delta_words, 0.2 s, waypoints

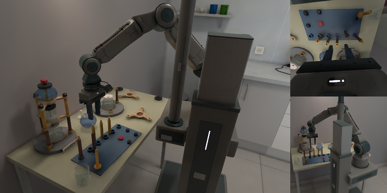R -201 444 722, 0 100 0, -43 0 -90, 37. Base. Camera 622, 2 44 90, 100 -4 0

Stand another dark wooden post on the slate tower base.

R down 18 near 44 tipnear 1 ccw 3 B500500499
